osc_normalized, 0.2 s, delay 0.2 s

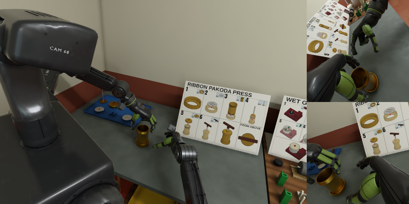R 489 105 73, -16 80 -59, 98 19 0, 86, tips 15 -3 124, 23 97 126, 6 98 126, -10 40 66, -21 39 59. L 455 207 98, -1 0 -100, -72 69 1, 75, tips 15 -2 124, 24 -92 125, 6 -92 125, -10 -40 66, -21 -40 59. Base. Camera -16 -346 669, 60 62 -50, 74 -67 5

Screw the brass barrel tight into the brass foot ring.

[-0.032, 0.148, -0.115, -0.085, -0.022, 0.145, -0.78, 0.000, 0.000, 0.000, 0.000, 0.000, 0.000, 0.000, 0.000, 0.000, 0.000, 0.000, 0.000, 0.000, 0.000, 0.000, 0.002, -0.001, -0.001, 0.005, -0.012, 0.487, -0.56, 0.000, 0.000, 0.000, 0.000, 0.000, 0.000, 0.000, 0.000, 0.000, 0.000, 0.000, 0.000, 0.000, 0.000, 0.000, 0.000, 0.000, 0.000]
